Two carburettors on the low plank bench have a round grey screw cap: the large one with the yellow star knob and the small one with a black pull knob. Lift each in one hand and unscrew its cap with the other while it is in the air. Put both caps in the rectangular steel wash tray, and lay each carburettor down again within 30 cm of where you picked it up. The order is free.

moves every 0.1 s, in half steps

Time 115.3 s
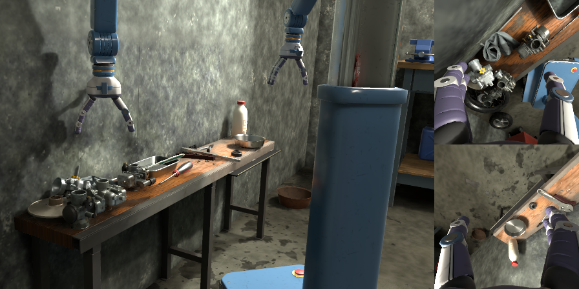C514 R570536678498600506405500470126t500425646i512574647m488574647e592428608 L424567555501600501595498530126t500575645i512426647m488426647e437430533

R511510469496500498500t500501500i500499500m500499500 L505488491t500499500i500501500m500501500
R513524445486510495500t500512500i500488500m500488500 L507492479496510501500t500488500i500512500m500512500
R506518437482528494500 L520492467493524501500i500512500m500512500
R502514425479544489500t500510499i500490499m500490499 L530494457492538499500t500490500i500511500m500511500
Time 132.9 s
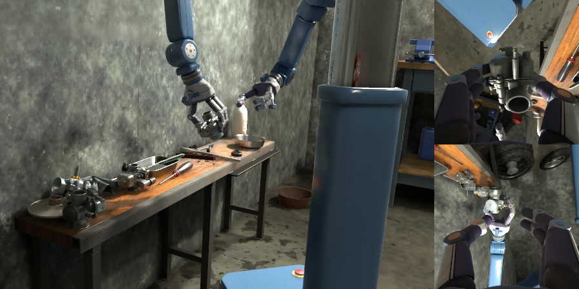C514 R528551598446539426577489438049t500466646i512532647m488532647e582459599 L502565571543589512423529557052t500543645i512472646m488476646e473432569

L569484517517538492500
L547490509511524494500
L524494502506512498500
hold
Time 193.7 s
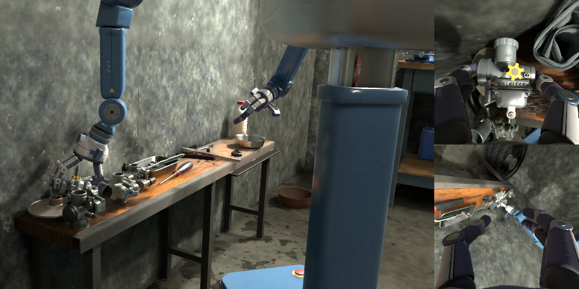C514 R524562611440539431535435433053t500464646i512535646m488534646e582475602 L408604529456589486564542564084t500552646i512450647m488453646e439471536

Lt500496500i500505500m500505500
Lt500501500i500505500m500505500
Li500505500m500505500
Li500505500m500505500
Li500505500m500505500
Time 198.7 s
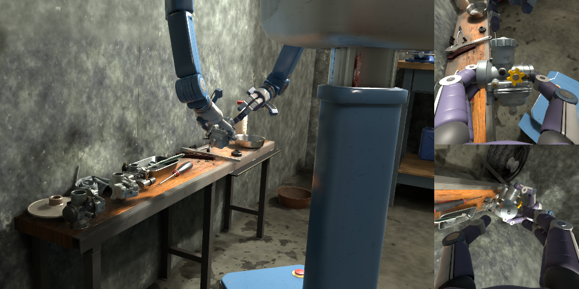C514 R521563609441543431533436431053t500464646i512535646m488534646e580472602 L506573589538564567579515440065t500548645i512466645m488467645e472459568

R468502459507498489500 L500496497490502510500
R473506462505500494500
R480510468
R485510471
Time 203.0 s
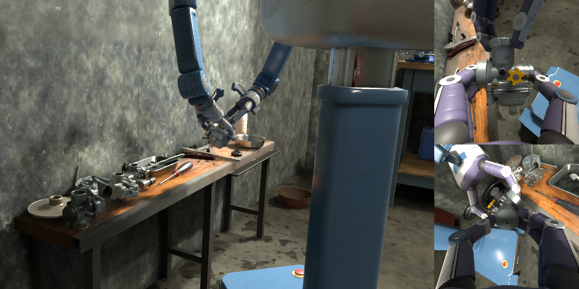C514 R513567600446550433444538573032t500475645i512524646m488524646e572469598 L506573589536568564578516439065t500548645i512466645m488467645e474456570

R501494492565440584500 Li500519498m500521497
R501494492568440584500
R502494493567442582500
R499494493567440582500
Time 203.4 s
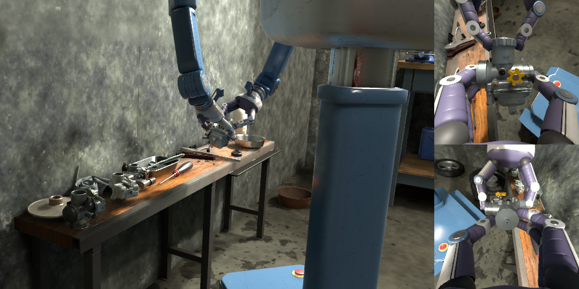C514 R514567600445550433417465543032t500475645i512524646m488524646e572469598 L506573589536568564578516439065t500548645i512466645m488467645e474456569

R499496493565440581500
R499496493567440582500
R501494492567440582500
R501494492567440582500 L503496498
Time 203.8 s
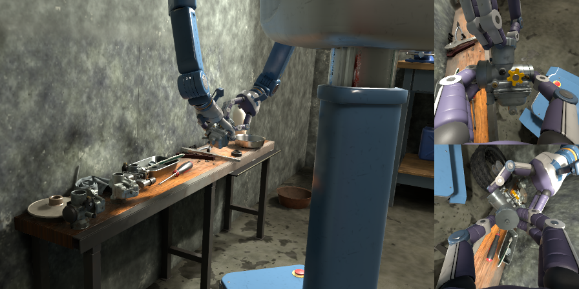C514 R513567600444550433441420490032t500475645i512524646m488524646e572469598 L506573589536568564578516439064t500548645i512466645m488467645e474456569

R501494492563444578500
R502494493541464552500
hold
R499494493
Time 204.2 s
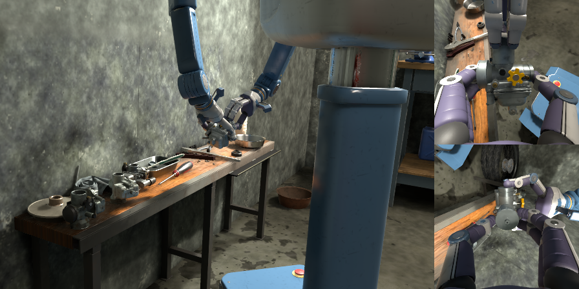C514 R514567600444549433489416448032t500475645i512524646m488524646e573470598 L506573589536568564578516439064t500548645i512466645m488467646e474456569

R499494493500500500500
Rt500521493i500484495m500484495
Rt500507498i500494499m500494499
Rt500499500i500501500m500501500
Rt500497500i500503500m500503500
Rt500496500i500505500m500505500
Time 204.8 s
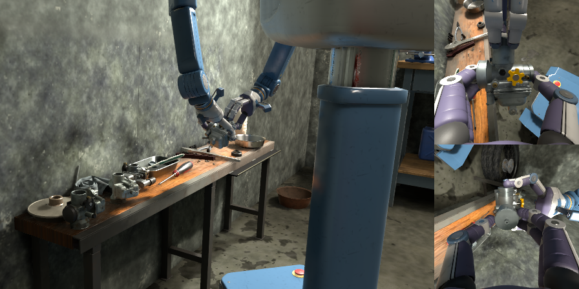C514 R513567600444549433489416448037t500472645i512526647m488526646e573470598 L506573589536568564578516439064t500548645i512466645m488467646e474456569

Rt500494500i500507500m500507500
Rm500505500
Rt500498500i500503500
R502494493496504495500
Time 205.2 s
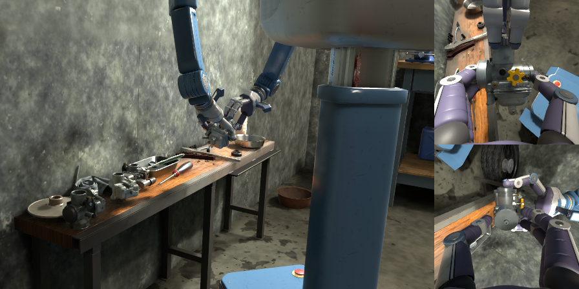C514 R513567600444549433489416448048t500467645i512532647m488531646e573470598 L506573589536568564578516439064t500548645i512466645m488467646e474456570

R502494493473524468500
R502494496448546437500
R502494496435558419500
R501494494433560418500
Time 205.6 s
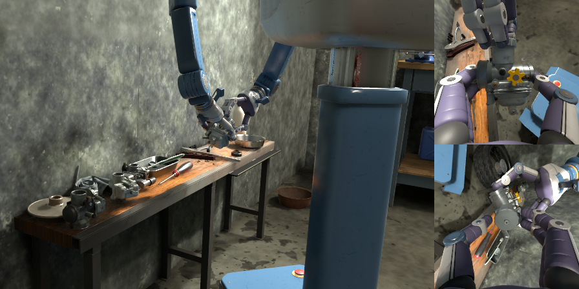C514 R514567600445550433447417482048t500467645i512532647m488532646e573469598 L506573589536568564578516439064t500548645i512466645m488467646e475456570

R502494493431562417500
R502494493432560419500
R502494493433560418500
R499494493433560418500
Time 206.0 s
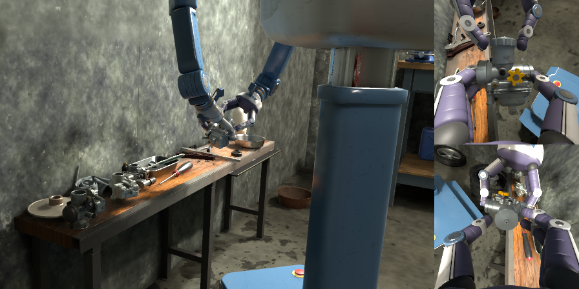C514 R514567600445550433416468545048t500467645i512532647m488532646e572469598 L506573589536568564578516439064t500548645i512466645m488467646e474456570

R499494493433562418500
R502496493432562416500 Li500518499m500520497
R502494493431562417500
R502494493431562417500
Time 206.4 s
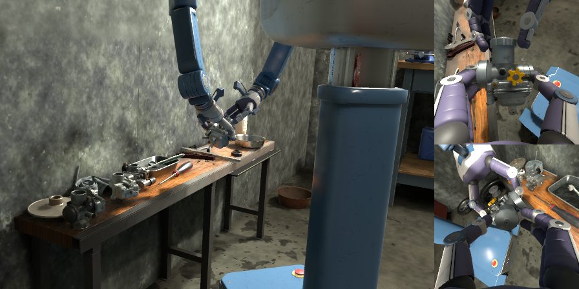C514 R514567600446550433448544574048t500467645i512532647m488532646e572469598 L506573589536568564578516439065t500548645i512466646m488467646e474456570

R501494494433560418500
R501494494433560418500
R501494492431562417500
R502494493432560419500
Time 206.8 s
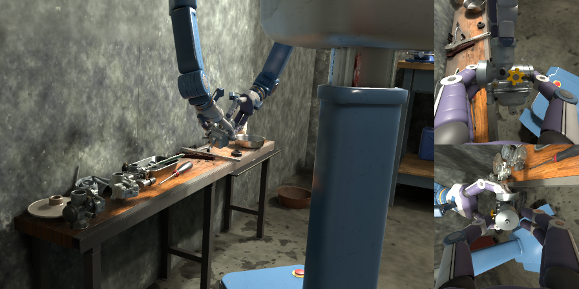C514 R514567600446549432517586548048t500467645i512532647m488532646e572470598 L506573589536568564578516439065t500548645i512466646m488467646e474456570

R502494493432560416500
R501494494431562414500
R501496494433560418500
R502496493432562416500
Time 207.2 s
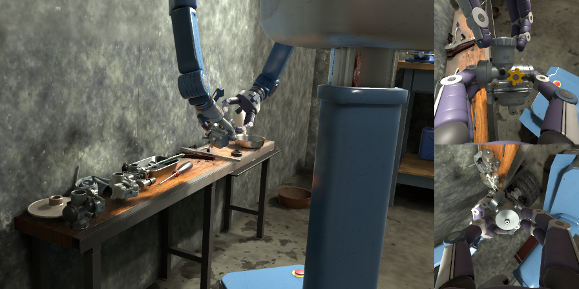C514 R513567600446548431575565487048t500467645i512532647m488532646e573471598 L506573589536568564578516439065t500548645i512466646m488467646e474456570

R502494493433560418500
R501494492433560418500
R501494492433560418500
R501494494432562416500
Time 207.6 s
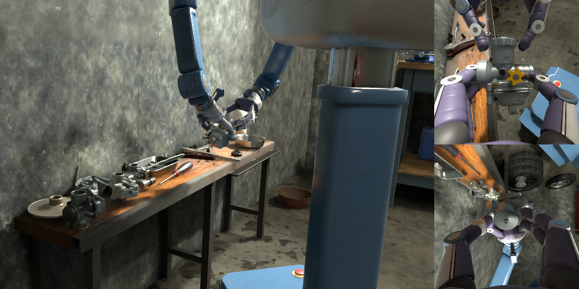C514 R514567600445548432577497436048t500467645i512532647m488532646e573471598 L506573589536568564578516439065t500548645i512466646m488467646e474456570

R501494494432562416500
R502494493435558424500
R502494493459536451500
R502494493482514481500
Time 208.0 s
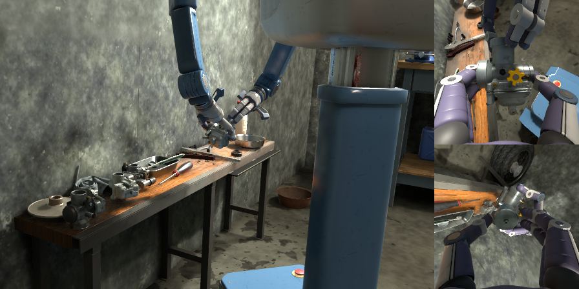C514 R514567600444548433532438429048t500467645i512532647m488532646e573470598 L506573589536568564578516439065t500548645i512466646m488467646e474456570

hold
hold
Rt500505500i500495500m500495500
hold
Rt500505500i500495500m500495500
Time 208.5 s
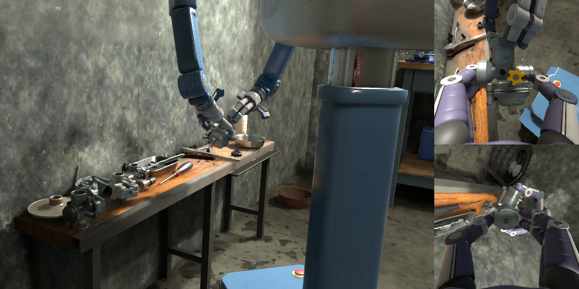C514 R514567600444548432531436429042t500470645i512529647m488529646e573470598 L506573589536568564578516439065t500548645i512466646m488467646e474456570

Rt500501500i500495500m500495500
Rt500499500i500495500m500495500
Rt500499500i500495500m500495500
Ri500499500m500495500
Rt500511497i500494498m500494498
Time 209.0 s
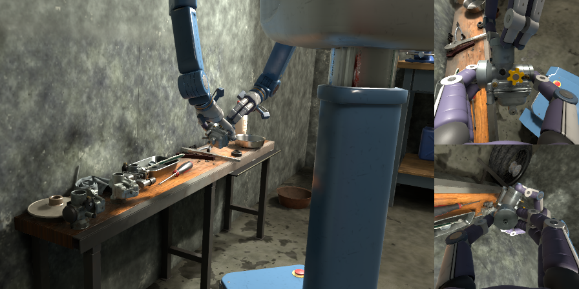C514 R514567600444548432531436429034t500471645i512523646m488523646e573470598 L506573589536568564578516439065t500548645i512466646m488467646e475456570

Rt500522493i500486495m500487495
Rt500530488i500479492m500481492
R501494494505496506500t500528489m500481493
R501494494529476533500i500479493m500480493
R502494493552454563500
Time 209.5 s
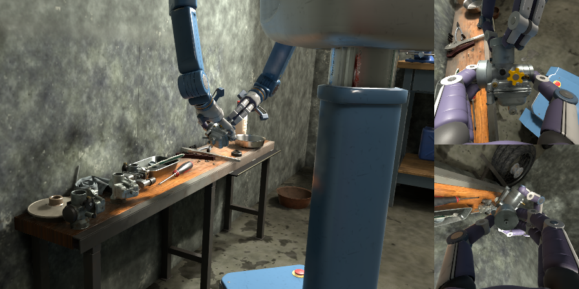C514 R514567600444548432541445427032t500473645i512523646m488522646e573470598 L506573589536568564578516439065t500548645i512466646m488467646e475456570

R502494493565442581500
R501494494568440584500
R501494494568440584500
R501494494568440584500
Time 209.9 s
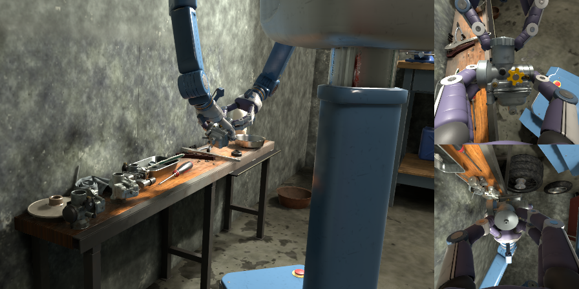C514 R514567600446549432584525451032t500473645i512523646m488522646e573471598 L506573589536568564578516439065t500548645i512466646m488467646e474456570

R501494494566440585500
R501492494568440587500
R502492493568440587500
R501492492569440586500
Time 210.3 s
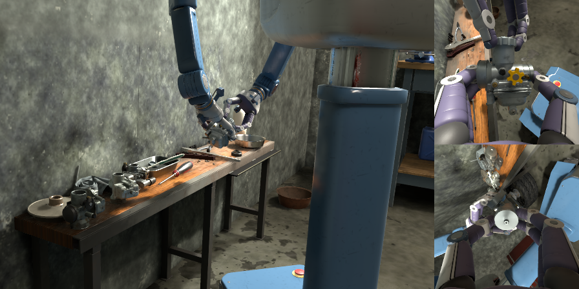C514 R514567600446549431558581512032t500473645i512523646m488522646e573471598 L506573589536568564578516439065t500548645i512466646m488467646e474456569

R501494492569440586500
R501494494566440585500
R501494494568438587500
R502492493566440585500
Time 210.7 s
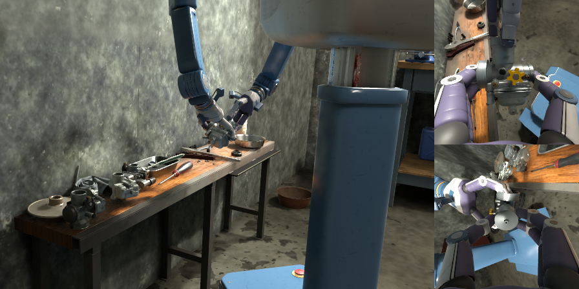C514 R514567600446550432490576564032t500473645i512523646m488522646e572470598 L506573589536568564578516439065t500548645i512466646m488467646e474456570

R501492492568438587500
R501492492568438587500
R501494492568438584500
R502494493568440584500
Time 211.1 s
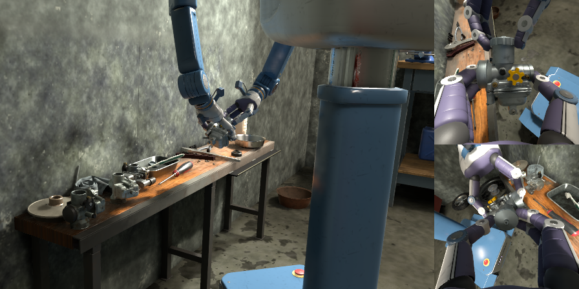C514 R514567600446550433435525572032t500473645i512523646m488522646e572469598 L506573589536568564578516439065t500548645i512466646m488467646e474456570

R502494493566438585500
R502494493566438585500
R502494493568438584500
R502494493568440584500
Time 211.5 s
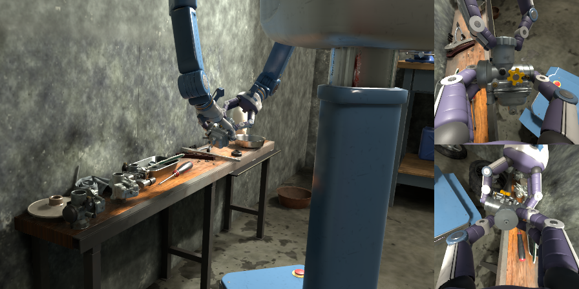C514 R514567600445550433421444524032t500473645i512523646m488522646e572469598 L506573589536568564578516439064t500548645i512466646m488467646e474456570

R501494492568440584500
R501494492569438586500
R501494494569438586500
R501494494563444578500
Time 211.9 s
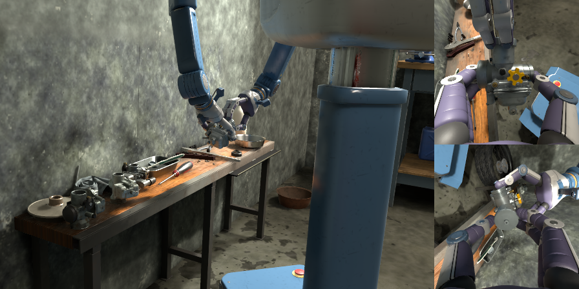C514 R514567600444549433471413461032t500473645i512523646m488522646e573470598 L506573589536568564578516439065t500548645i512466646m488467646e474456569

R502494493541464549500
R502494493517484522500
hold
hold
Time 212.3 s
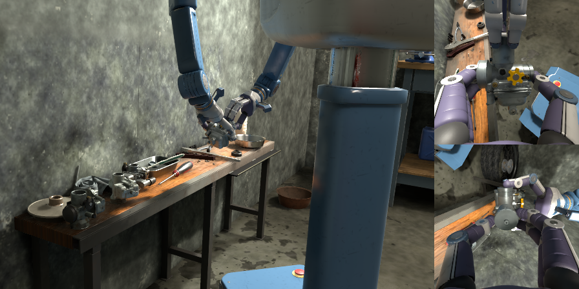C514 R514567600444548433490415448032t500473645i512523646m488522646e573470598 L506573589536568564578516439065t500548645i512466646m488467646e474456570

Rt500520493i500484495m500484495
Rt500507499i500494499m500495499
Rt500499500i500501500m500501500
Rt500497500i500503500m500503500
Rt500496500i500505500m500505500
Rt500494500i500508500m500508500
hold
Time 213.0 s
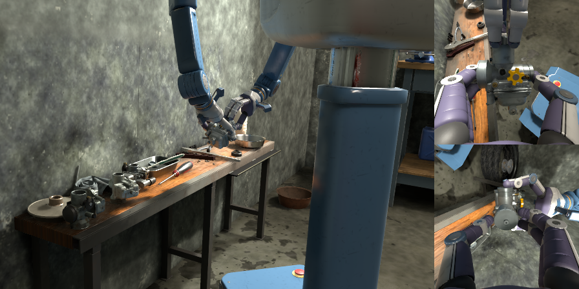C514 R514567600444548433489415448043t500468645i512528647m488528646e573470598 L506573589536568564578516439065t500548645i512466646m488467646e474456570

Rt500499500i500504500m500504500
R501494492496504495500
R502494493474524467500
R501494494448546437500
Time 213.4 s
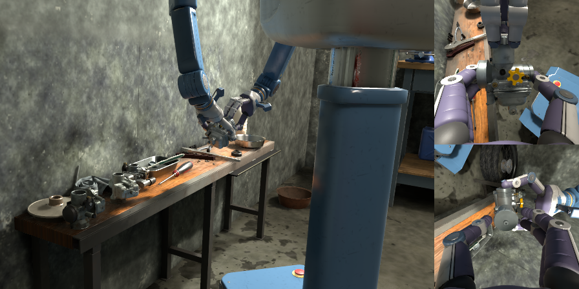C514 R514567600444549433485414451048t500466645i512532647m488532646e573470598 L506573589536568564578516439065t500548645i512466646m488467646e474456570

R502494496436558421500
R501494494433560418500
R501494494433562418500
R501494492432562416500
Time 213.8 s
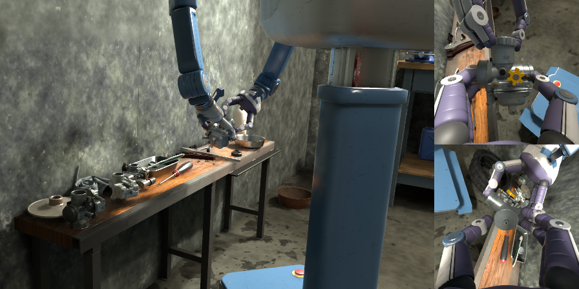C514 R514567600445550433424436515048t500467645i512532647m488532646e572469598 L506573589536568564578516439065t500548645i512466646m488467646e475456570

R502494493431560417500
R502494493431562417500
R501494494433560418500
R501494494433560418500
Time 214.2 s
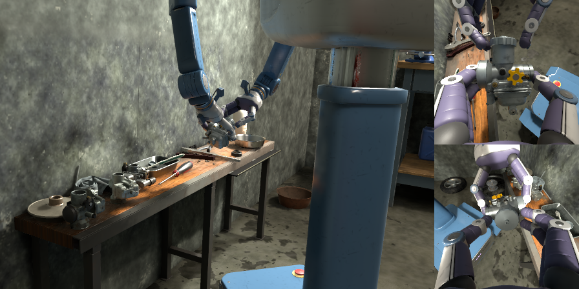C514 R514566600445550433425506565048t500467645i512532647m488532646e572469598 L506573589536568564578516439065t500548645i512466646m488467646e474456570

R501496492432562416500
R502494493433562418500
R501494494432562419500
R501494494432560419500
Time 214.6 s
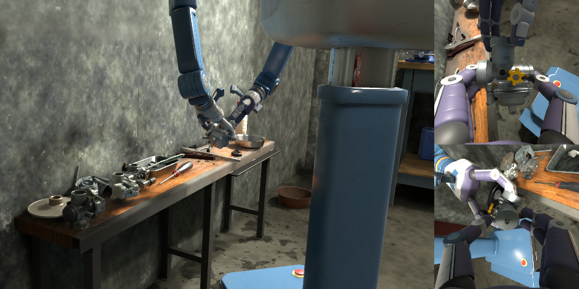C514 R514567600446550432472565571048t500467645i512532647m488532646e573470598 L506573589536568564578516439065t500548645i512466646m488467646e474456570

R501494492431560417500
R502494493432562416500
R502494493433560418500
R501494494432562416500
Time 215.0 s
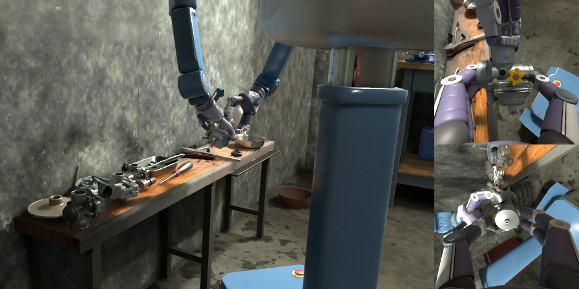C514 R514567600446549432551584519048t500467645i512532647m488532646e573470598 L506573589536568564578516439065t500548645i512466646m488467646e474456570

R501494494432560416500
R501494494431562414500
R502496493433560418500
R501494492432562416500
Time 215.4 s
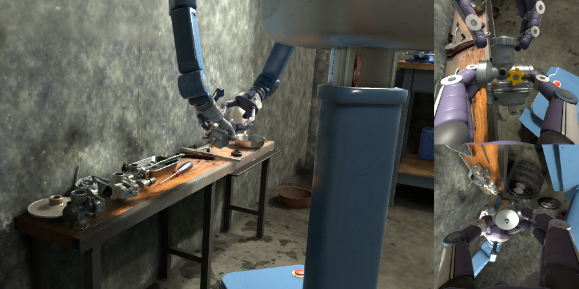C514 R514567600445549432583542464048t500467645i512532647m488532646e573471598 L506573589536568564578516439065t500548645i512466646m488467646e474456570

R501494492432560419500
R502494493432560419500
R502496493433560418500
R501494494436558421500
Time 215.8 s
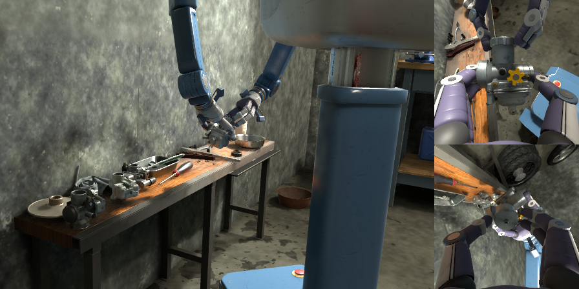C514 R514567600444548432555460427048t500467645i512532647m488532646e573470598 L506573589536568564578516439065t500548645i512466646m488467646e474456570

R499494493458538449500
R502494493
R502494493498502497500
hold
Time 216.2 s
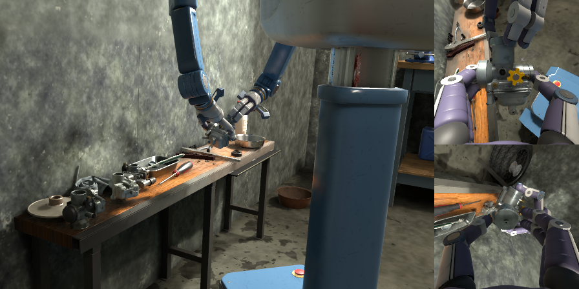C514 R514567600444548433531436429048t500467645i512532647m488532646e573470598 L506573589536568564578516439065t500548645i512466646m488467646e474456570

hold
Rt500505500i500495500m500495500
hold
Ri500495500m500495500
Rt500501500i500495500m500495500
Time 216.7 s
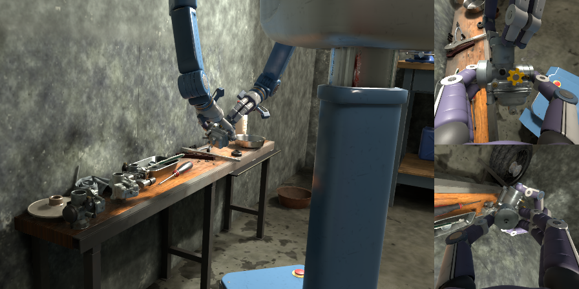C514 R514567600444549433530436429039t500471645i512527647m488527646e573470598 L506573589536568564578516439065t500548645i512466646m488467646e474456570

Rt500499500i500495500m500495500
Ri500495500m500495500
Ri500500499m500499500
Rt500511497i500493498m500494498
Rt500522493i500486495m500487495
Rt500529489i500479493m500480493
R502494493505496506500t500527490 Li500517499
